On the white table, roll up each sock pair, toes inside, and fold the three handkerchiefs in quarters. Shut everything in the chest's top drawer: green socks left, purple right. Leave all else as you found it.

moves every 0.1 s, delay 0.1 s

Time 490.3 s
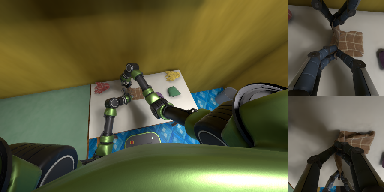C562 R464683375496600501598503519000t500495646i512504647m488504648e528637304 L470684350497579562599496509000t500507646i512494648m488496648e444651229 E489563

R531499506493499509500 L531497505496492513500
R530501506494499509500 L531499505496493512500
R530503505496499509500 L530502505497494511500
R530506505497499509500 L530505505497495511500
R529508505497500509500 L529508505497495510500
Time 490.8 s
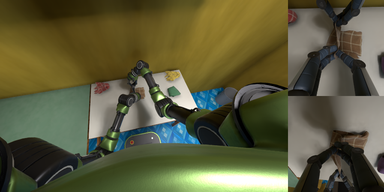C562 R477685378483598493596518520000t500495646i512504647m488504648e535638305 L482685353476579556597516519000t500507646i512494648m488496647e445652238 E489563

R529510505497500509500 L529509505497496510500
R528512504497500509500 L528512505497496510500
R526515504498500510500 L526514504498496510500
R524517503498500510500 L525517503498497510500
R522519504498500509500 L523519503498497510500
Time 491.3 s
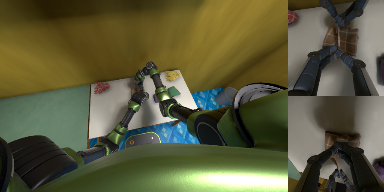C562 R486690380471595489593530519000t500495646i512504647m488504648e541639305 L491690354463577551593529524000t500507646i512494648m488496647e451651248 E489563

R521521503498500509500 L521520503498498509500
R519521503499500508500 L519521503498498508500
R518521503499500507500 L518521503498499507500
R514518502499500505500 L515518502498500506500
R511514501 L511514501498500505500
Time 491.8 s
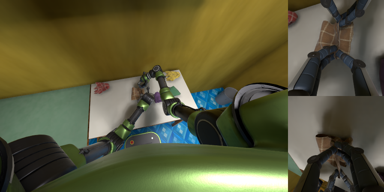C562 R494698381461591487589541518000t500495646i512505647m488504648e545638308 L499698356453574548588540525000t500507646i512494648m488496647e458649255 E489563

R506509500500500502500 L506509500
hold
R501501499
hold
hold
hold
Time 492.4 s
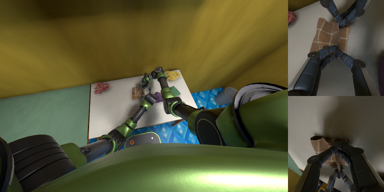C562 R495700381459590487589543518000t500495646i512505647m488504648e546638308 L501700356451573547587543524000t500507646i512494648m488496647e460648257 E489563

hold
R498499499 L499499499
L498499499
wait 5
Rt500507496i500495497m500494496 Lt500492495i500506496m500506496
Rt500494499i500507499m500507499 Lt500504498i500495498m500493499
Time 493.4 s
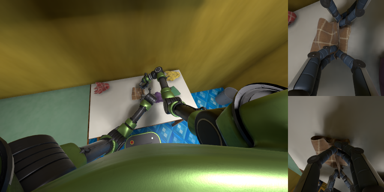C562 R495700381459590487589543518000t500495646i512505647m488504648e546638308 L500700356451573547587543524000t500507646i512494648m488496647e460648257 E489563

Rt500483499i500516499m500514499 Lt500515499i500485499m500488499
Rt500482500i500517500m500519500 Lt500518500i500483500m500481500
Rt500486500i500514500m500515499 Lt500514501
Rt500494500i500507500m500508499 Lt500506500
Lt500501500
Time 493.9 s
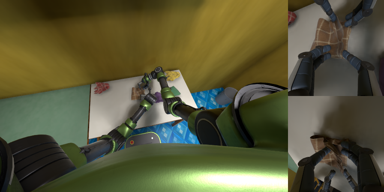C562 R495700381459590487589543518029t500476645i512522646m488522646e546638308 L500700356451573547587543524029t500524645i512478647m488478646e460648257 E489563

Lm500499500
hold
R500499499 L500499499
L501499499
R501499499
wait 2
L500499499
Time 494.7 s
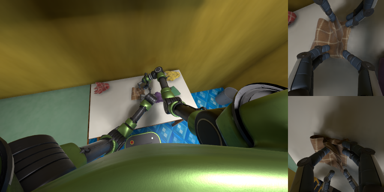C562 R495700381459590487589543518030t500476645i512523646m488523646e546638308 L501700356451573547587543524030t500524645i512477647m488477646e460648257 E489563

R500498499
hold
hold
L500499499
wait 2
R503498500 L504498498
R507495502 L508495498
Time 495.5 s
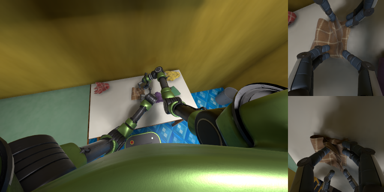C562 R496700381459590487589543518030t500476645i512523646m488523646e546638308 L501700356451573547587543524030t500524645i512477647m488477646e460648257 E489563

R511490504 L513491496
R514486505500500499500 L515486495501500499500
R515482505501500496500 L513482494502500496500
R515479504503501493500 L509479493502499493500
R513476503504501491500 L506477492503498491500
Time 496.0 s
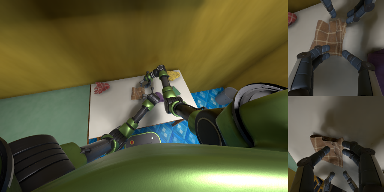C562 R501695384462592488590540518030t500476645i512523646m488523646e547638308 L506695355453574548588539525030t500524645i512477647m488477646e461648257 E489563

R510475501504501491500 L504475492503498491500
R508474501504500491500 L503474493503498491500
R507474500504500491500 L502474494503498491500
R505477501503500493500 L501477495502498493500
R503481500502500494500 L500482495502499495500
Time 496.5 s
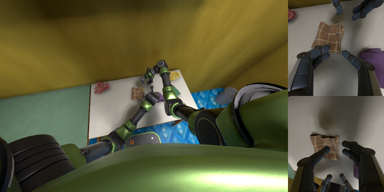C562 R505685385474596494594527520030t500476645i512523646m488523646e547639306 L508685352462578550592526529030t500524645i512477647m488477646e458649254 E489563

R501488499 L500488496501499497500
R500493499501500498500
L500497499500500499500
hold
R499499499 L499499499
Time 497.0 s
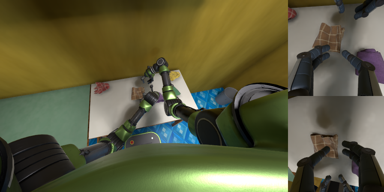C562 R506682385476597495595524520030t500476645i512523646m488523646e547639306 L508682352463578550592524530030t500524645i512477647m488477646e458650253 E489563

L499499499
hold
B500501500
B500509500
B499524501
B499540501
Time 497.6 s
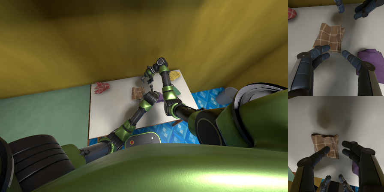C563 R504683385476597494595525520030t500476645i512523646m488523646e546639306 L506683351463578550592525530030t500524645i512477647m488477646e456649253 E489563

B498550501
B498553502
B498550502
B499539501
B499522500
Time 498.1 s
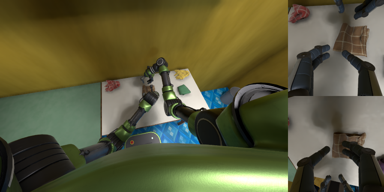C562 R507682385477597495595523520030t500476645i512523646m488523646e550639307 L509682352464579550593524530030t500524645i512477647m488477646e460650254 E489563

hold
hold
hold
hold
hold
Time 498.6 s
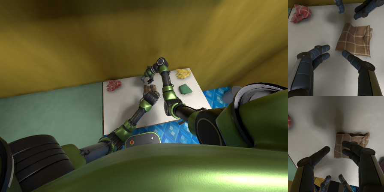C562 R505683385476597495595524520030t500476645i512523646m488523646e546639306 L507682352463578550592525530030t500524645i512477647m488477646e456649253 E489563

hold
hold
hold
hold
hold
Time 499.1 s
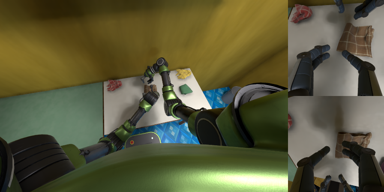C562 R505682385476597495595524520030t500476645i512523646m488523646e547639306 L508682352463578550592524530030t500524645i512477647m488477646e457650253 E489563

hold
hold
L491498498501500498500
L481496498501500496500
L465494498502499494500
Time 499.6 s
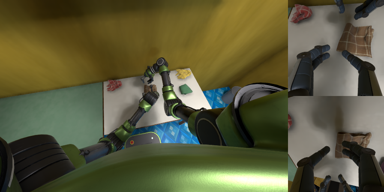C562 R505682385476597495595524520030t500476645i512523646m488523646e547639306 L505682352465579551593522530030t500524645i512477647m488477646e456650252 E489563

L452492498503499491500
L441492499504499489500
L435492501504499488500
L433492504504499487500
L433493507505498487500
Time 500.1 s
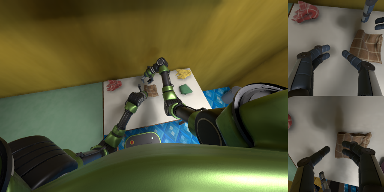C562 R506682385476597495595524520030t500476645i512523646m488523646e547639306 L482679353477581554595505531030t500524645i512477647m488477646e446652240 E489563

L433495510505498487500
L433497511505498487500
L434498514505498487500
L435500517505498488500
L436502521505498488500
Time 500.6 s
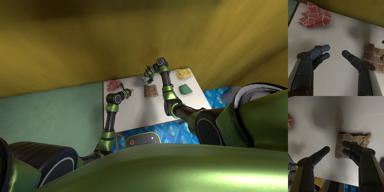C562 R506682385476597495595524520030t500476645i512523646m488523646e547639306 L458678357490581558594488533030t500524645i512477647m488477646e445651234 E489563

L437503524505499489500
L439504528505499489500
L440505530504499489500
L442506533504498489500
L443507535504498489500
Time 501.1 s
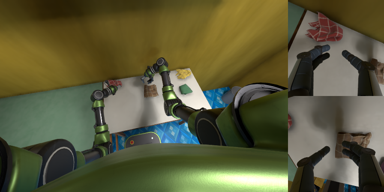C562 R506682385476597495595524520030t500476645i512523646m488523646e547639306 L434680369502578563590471533030t500524645i512477647m488477646e443651245 E489563

L445509538504498489500
L448511540504498489500
L451515542504499491500
L455520542504499492500
L460524542503500493500
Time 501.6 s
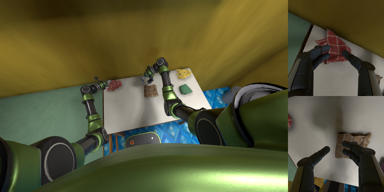C562 R506682385477597495595524520030t500476645i512523646m488523646e547639306 L413686385512573567584456532030t500524645i512477647m488477646e431647265 E489563

L465526540503499494500
L474523534502500495500
L481519525
L490512514
hold
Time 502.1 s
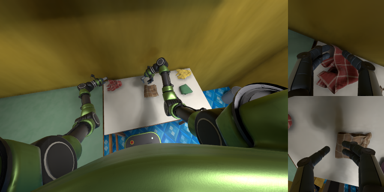C562 R506682385477597495595524520030t500476645i512523646m488523646e548639305 L403695398517570569581450531030t500524645i512477647m488477646e420636282 E489563

L499501501
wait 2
L501499499
hold
L501499499500499499500t500498500i500503500m500503500
L501501500499499498500t500497499i500503499m500502499
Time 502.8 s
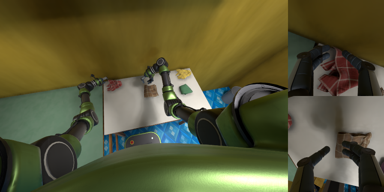C562 R506682385477597495595524520030t500476645i512523646m488523646e547639306 L402695399516570569581450531030t500524645i512477647m488477646e419635283 E489563

L501504501498498495500t500498500i500502500m500502500
L502507502497497491500t500497500i500502500m500502500
L503510503496495488500t500500501i500500501m500501501
L505512504494494485500t500497500i500503500m500502500
L507511505494494484500t500501500i500500501m500499500
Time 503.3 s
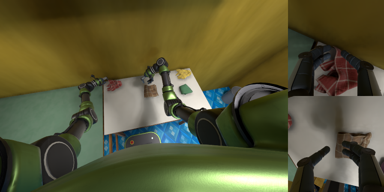C562 R506682385477597495595524520030t500476645i512523646m488523646e547639306 L403698400521571568574443536024t500521645i512479647m488480647e417632288 E489563

L509508505494495485500t500501500i500499500m500499500
L511505505495496488500i500499500m500499500
L513503504497497493500
L515501504
L516500503
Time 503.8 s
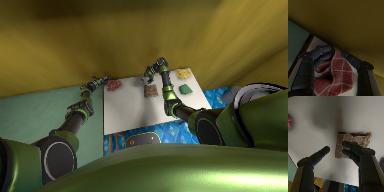C562 R506682385477597495595524520030t500476645i512523646m488523646e548639305 L407702402529571564561434545025t500521645i512480647m488479647e415625295 E489563

L517499503
L515499502
L511498502
L507498500
hold
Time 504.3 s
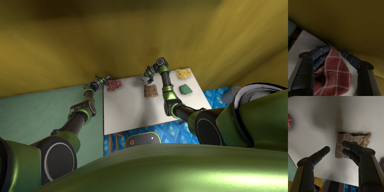C562 R506682385477597495595524520030t500476645i512523646m488523646e547639305 L412702404529571564561434545025t500521645i512480647m488479647e417627295 E489563

hold
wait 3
Lt500501501
L502498498
L502497498
hold
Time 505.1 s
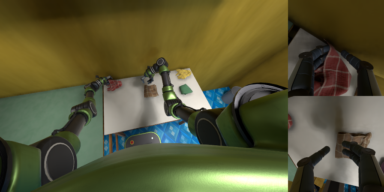C562 R506682385477597495595524520030t500476645i512523646m488523646e547639306 L413702404529571564561434545025t500522646i512480647m488479647e418628294 E489563

hold
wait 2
L499499498500500501500t500494500i500506500m500505500
L498500498500499502500
L497501498500499503500t500493499i500506500m500505500
L498501498500498503500t500493500i500506500m500505500
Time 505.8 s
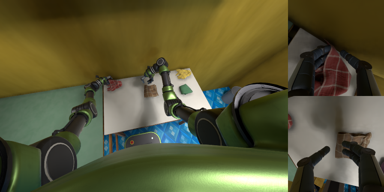C562 R506682385477597495595524520030t500476645i512523646m488523646e547639305 L412702404528571564561435545015t500516646i512485647m488484647e418629293 E489563

L498500498501498503500t500494500i500506500m500505500
L499500497501498503500t500495500i500506500m500505500
L499500497501498503500t500494500i500506500m500505500
L499499498501498503500t500494500i500506500m500505500
L499499498501498503500t500494500i500506500m500505500
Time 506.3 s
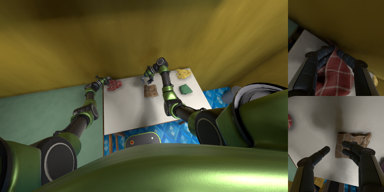C562 R506682385477597495595524520030t500476645i512523646m488523646e547639305 L411703404523572566563437546000t500508646i512492647m488490647e420632290 E489563

L499498498501498503500t500494500i500506500m500505500
L500498499501498504500t500495499i500506499m500506500
Lt500497498m500506499
L501498499t500495498m500503499
L500498499500499501500t500490496i500509496m500505497
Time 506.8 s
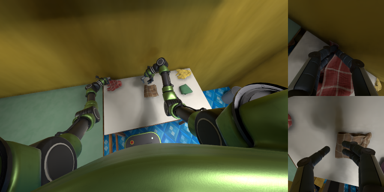C562 R506682385477597495595524520030t500476645i512523646m488523646e547639306 L411703404519572567564440547000t500507647i512494649m488494648e422634288 E489563

Lt500486494i500511495m500508496
Lt500484492i500513493m500510495
Li500513494
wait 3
L500499500
hold
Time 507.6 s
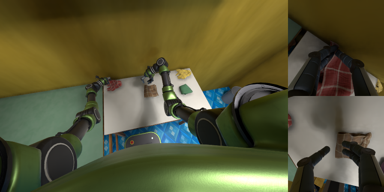C562 R506682385477597495595524520030t500476645i512523646m488523646e547639306 L411702404518572567564440548000t500505647i512495648m488494647e422634287 E489563

hold
hold
R498498496502499500500t500497500i500503500m500503500 L502493498500500501500
R495495492505498499500 L503486495500499502500
R491492485510495499500 L506475490499498503500
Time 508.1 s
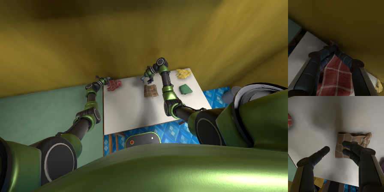C562 R505682384477597496595524521034t500474645i512525646m488525646e547640304 L411701403517573567565441548000t500505647i512495648m488494647e423635286 E489563

R487489479514494498500 L509465484498498504500t500487494i500512495m500508496
R485489474517492498500 L511458480497497505500
R483490472519492499500 L511453478497496505500
R484493471518491500500 L511453477496496504500m500509496
R484496472517490502500 L511452477496497504500t500486493
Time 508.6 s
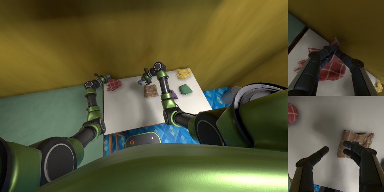C562 R499678376478596516592515535036t500473645i512526646m488526646e547646290 L414686397510576564566447553000t500505647i512495648m488494647e431644272 E489563

R485498472515489503500 L511453476495497503500i500513494m500510496
R486500472514489504500 L511453476495497503500
R486500471514489505500 L511454475494497503500
R487500471514489505500 L511454475494498503500
R487500471514490505500 L511455474494498503500
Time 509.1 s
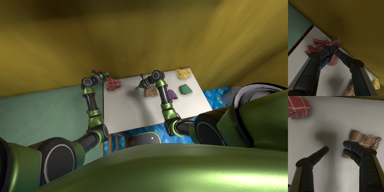C562 R493678364469589533584511552036t500473645i512526646m488526646e549650276 L419666386503581558566455560000t500505647i512495648m488494647e435647265 E489563

R487500472514490505500 L511455473495498503500
R486501472515489505500 L512456472494497503500
R486501473515489505500 L512456471494497503500
R485501473514489505500 L512457471494497503500
R485501474512490506500 L512458470494497502500
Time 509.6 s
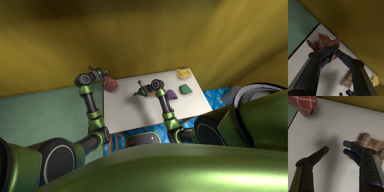C562 R487678354458580543576505565036t500473645i512526646m488526646e553652262 L423650376498585552565462565000t500505647i512495648m488494647e437648263 E489563

R484503474510491507500 L513459469494497502500
R484505475510491508500 L513459468494497501500
R483507475510491508500 L513460467494496501500
R483508476510491508500 L513461466494496501500
R483509477509491508500 L513464465494496501500
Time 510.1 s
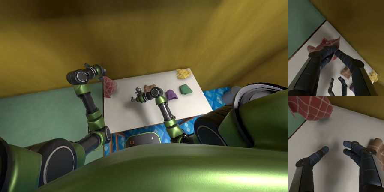C562 R479680344444567548566502575036t500473645i512526646m488526646e557651252 L428632362494589544563469572000t500505647i512495648m488494647e438648264 E489563

R484510479508492508500 L512467467494497501500
R486508483507493506500 L510473472495498501500
R490507487505495505500 L508479479496498501500
R494503492 L505487487
R497502495 L503493493
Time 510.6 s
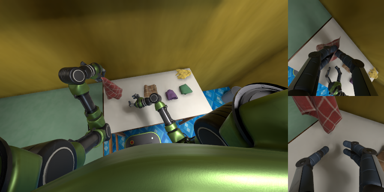C562 R475683339436559548560500580036t500473645i512526646m488526646e559651248 L431624353491591539561474575000t500505647i512495648m488495647e438646268 E489563

hold
hold
hold
hold
hold
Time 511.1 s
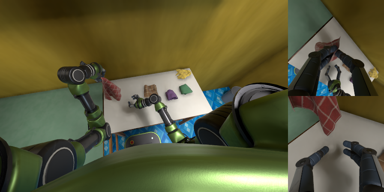C562 R474683338435559548560501580036t500473645i512526646m488526646e560651248 L432623353491592539561474575000t500505647i512495648m488495647e438646269 E489563

hold
hold
hold
hold
hold
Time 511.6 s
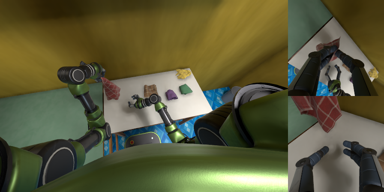C562 R474683338435559548560501580036t500473645i512526646m488526646e560651248 L432623353491592539561474575000t500505647i512495648m488495647e438646269 E489563

hold
hold
hold
hold
hold
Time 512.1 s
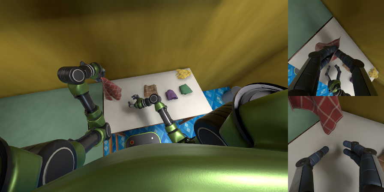C562 R474683338435559548560501580036t500473645i512526646m488526646e560651248 L432623353491592539561474575000t500505647i512495648m488495647e438646269 E489563

hold
hold
hold
hold
hold
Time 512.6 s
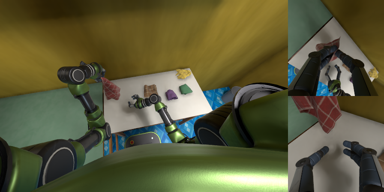C562 R474683338435559548560501580036t500473645i512526646m488526646e560651248 L432623353491592539561474575000t500505647i512495648m488495647e438646269 E489563

hold
hold
hold
hold
hold
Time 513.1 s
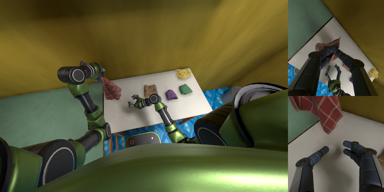C562 R474683338435559548560501580036t500473645i512526646m488526646e560651248 L432623353491592539561474575000t500505647i512495648m488495647e438646269 E489563

hold
hold
hold
hold
hold
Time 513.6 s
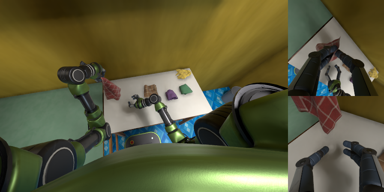C562 R474683338435559548560501580036t500473645i512526646m488526646e560651248 L432623353491592539561474575000t500505647i512495648m488495647e438646269 E489563

hold
hold
hold
hold
hold
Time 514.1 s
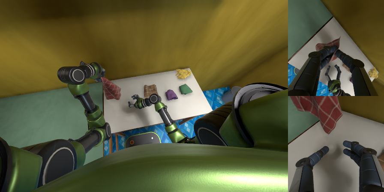C562 R474683338435559548560501580036t500473645i512526646m488526646e560651248 L432623353491592539561474575000t500505647i512495648m488495647e438646269 E489563

hold
hold
hold
hold
hold
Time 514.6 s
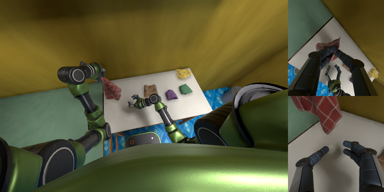C562 R474683338435559548560501580036t500473645i512526646m488526646e560651248 L432623353491592539561474575000t500505647i512495648m488495647e438646269 E489563

hold
hold
hold
hold
hold
